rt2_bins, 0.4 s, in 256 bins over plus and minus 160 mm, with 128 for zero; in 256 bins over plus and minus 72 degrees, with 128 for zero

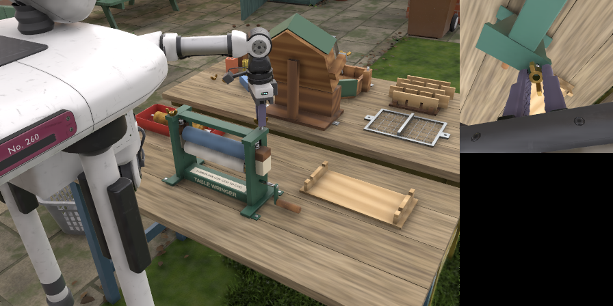R 724 -63 1050, 0 0 -100, 74 68 0, 16. Base. Camera -217 -623 1636, 69 49 -53, 55 -83 -6

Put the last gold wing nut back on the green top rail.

0 129 128 121 128 128 124 255 128 128 128
